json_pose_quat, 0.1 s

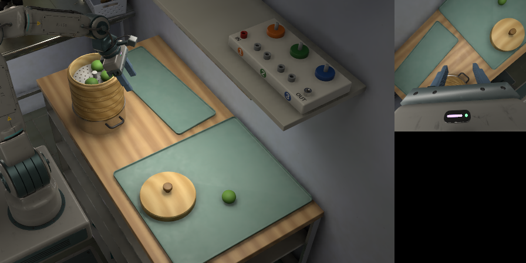R 478 193 258, 33 -23 -92, -60 -80 -1, 60. Base. Camera -55 -1014 1442, 37 56 -74, 85 -53 2
{"arm": {"position": [0.478, 0.193, 0.258], "rotation": [0.060, 0.927, -0.313, 0.196], "gripper": 0.060}, "base": [0.000, 0.000, 0.000]}

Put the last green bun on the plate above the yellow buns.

{"arm": {"position": [0.493, 0.140, 0.239], "rotation": [0.054, 0.932, -0.314, 0.171]}}
